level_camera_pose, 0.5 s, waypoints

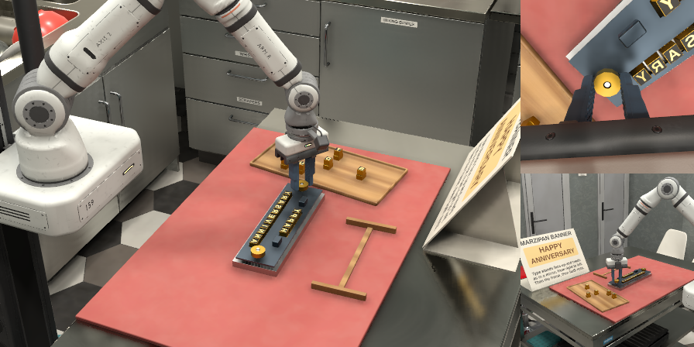R 72 1048 1632, 0 100 -1, -86 0 -52, 27. Base. Camera 1982, -1 53 85, 100 2 0
R518762658500600499414500448027 B500500500

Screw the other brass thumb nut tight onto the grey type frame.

R518762658501600499416501554021
